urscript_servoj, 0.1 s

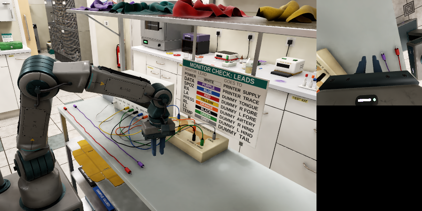R joints 86 22 65 102 -20 69 92, 429 -254 935, 1 2 -100, -95 32 0, 19. Torso joints 353. Base. Camera -20 -827 1437, 56 72 -40, 79 -61 1
servoj([1.5087, 0.3831, 1.1264, 1.7883, -0.3418, 1.2047, 1.6110])
rq_move(212)
set_torso([0.353])
set_base([0.000, 0.000, 0.0000])

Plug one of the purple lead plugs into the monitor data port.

servoj([1.5128, 0.2711, 1.1591, 1.9103, -0.4315, 1.1406, 1.6423])
set_base([0.000, 0.000, 0.0003])
